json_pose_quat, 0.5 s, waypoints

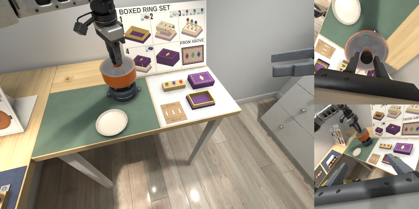R 388 -266 291, 38 80 -46, 80 -54 -28, 110. L 573 155 180, 0 0 -100, 77 63 0, 40. Base. Camera 116 1 484, 62 1 -78, 1 -100 0
{"right": {"position": [0.388, -0.266, 0.291], "rotation": [0.345, -0.786, -0.335, -0.389], "gripper": 0.110}, "left": {"position": [0.573, 0.155, 0.180], "rotation": [0.000, 0.429, 0.903, 0.001], "gripper": 0.040}, "base": [0.000, 0.000, 0.000]}

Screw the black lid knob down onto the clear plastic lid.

{"left": {"rotation": [0.001, 0.783, 0.622, 0.000], "gripper": 0.000}}
